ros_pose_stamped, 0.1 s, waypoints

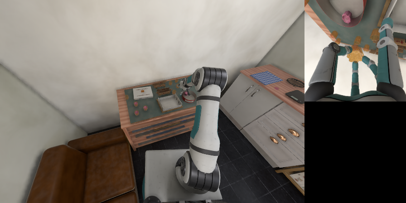R 811 -163 186, 66 -14 -74, 50 81 29, 36, tips 0 -26 145, 95 -30 143, 16 21 146, -15 21 146, -95 -30 143. Base. Camera 20 184 899, 64 -2 -77, -3 -100 0
pose: {position: {x: 0.8111, y: -0.1634, z: 0.1857}, orientation: {x: 0.304, y: 0.881, z: 0.042, w: 0.360}}
gripper: {position: 0.0360}
thumb: {thumb_x: 0.0000, thumb_y: -0.0257, thumb_z: 0.1454}
index: {index_x: 0.0948, index_y: -0.0304, index_z: 0.1433}
middle: {middle_x: 0.0157, middle_y: 0.0212, middle_z: 0.1458}
ring: {ring_x: -0.0152, ring_y: 0.0210, ring_z: 0.1456}
little: {little_x: -0.0948, little_y: -0.0304, little_z: 0.1433}
base: {forward: 0.0000, left: 0.0000, turn_left: 0.000}

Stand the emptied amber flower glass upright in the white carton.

pose: {position: {x: 0.8052, y: -0.1405, z: 0.1712}, orientation: {x: 0.346, y: 0.899, z: 0.047, w: 0.265}}
gripper: {position: 0.0214}
thumb: {thumb_x: 0.0000, thumb_y: -0.0119, thumb_z: 0.1391}
index: {index_x: 0.1000, index_y: -0.0321, index_z: 0.1396}
middle: {middle_x: 0.0084, middle_y: 0.0094, middle_z: 0.1398}
ring: {ring_x: -0.0079, ring_y: 0.0116, ring_z: 0.1403}
little: {little_x: -0.1000, little_y: -0.0321, little_z: 0.1396}
base: {forward: -0.0001, left: 0.0002, turn_left: 0.000}
